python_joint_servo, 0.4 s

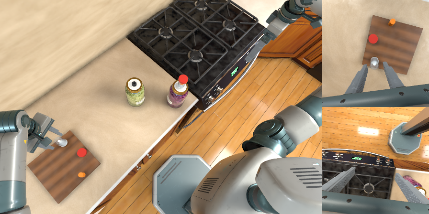R joints 22 117 5 116 -54 102 -154, 335 -501 329, 0 0 -100, 0 100 0, 128. L joints 96 45 -87 82 -87 98 -119, 682 345 125, 0 0 -100, -40 92 0, 50. Torso joints 701. Base. Camera 306 179 913, 20 -31 -93, -71 -70 8
right.servo_j([0.376, 2.050, 0.089, 2.022, -0.938, 1.779, -2.693])
right.gripper.move(0.128)
left.servo_j([1.677, 0.789, -1.517, 1.428, -1.511, 1.707, -2.085])
left.gripper.move(0.050)
torso.move(0.701)
base.move(0.000, 0.000, 0.000)

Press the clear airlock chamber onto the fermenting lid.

left.servo_j([1.665, 0.791, -1.519, 1.432, -1.520, 1.691, -2.082])
